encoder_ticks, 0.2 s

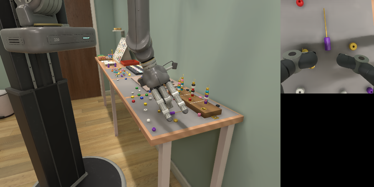R joints -22 48 4 133 9 -27 78, 471 206 847, 34 19 -92, 64 -76 8, 29, tips 0 -28 158, 30 125 157, 0 25 160, -30 125 157. Torso joints 878. Base. Camera 693 -368 1138, -49 79 -36, 86 51 -3
1799,2592,2093,3556,2151,1741,2932,29,0,-28,158,30,125,157,0,25,160,-30,125,157,878,0,0,2048

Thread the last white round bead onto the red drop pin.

1803,2568,2055,3540,2102,1934,2862,29,0,-28,158,30,125,157,0,26,160,-30,125,157,878,0,0,2048
